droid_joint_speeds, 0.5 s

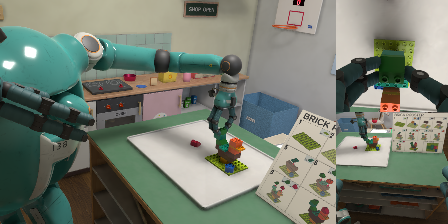R joints 31 62 50 128 -63 94 -94, 338 -285 412, 48 75 -46, 85 -53 2, 126, tips 0 -75 146, 12 74 147, -12 74 147. L joints 60 70 -33 86 -99 98 76, 511 389 124, -1 -5 -100, 63 78 -5, 25, tips 0 21 144, 12 -21 146, -12 -21 146. Torso joints 454. Base. Camera 614 -641 591, -27 89 -38, 95 31 6

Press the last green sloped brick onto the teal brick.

[0.00, 0.00, 0.00, 0.00, 0.00, 0.00, 0.00, 0.00, 0.000, 0.000, 0.000, 0.000, 0.000, 0.000, 0.000, 0.000, 0.000, 0.01, 0.01, 0.00, 0.01, 0.00, 0.02, 0.00, 0.78, 0.000, 0.058, 0.026, 0.000, -0.049, 0.018, 0.000, -0.049, 0.019, 0.000, 0.000, 0.000, 0.000]
